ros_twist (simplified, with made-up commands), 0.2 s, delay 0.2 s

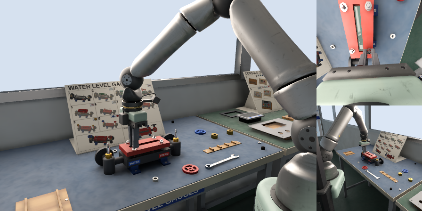R 493 -239 949, 0 0 -100, -65 76 0, 12. Camera 321 472 1262, 12 -96 -24, -99 -12 0

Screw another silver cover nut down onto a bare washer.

twist: {linear: {x: 0.000, y: 0.000, z: -0.015}, angular: {x: 0.00, y: 0.00, z: -0.13}}
gripper: {position: 0.000}
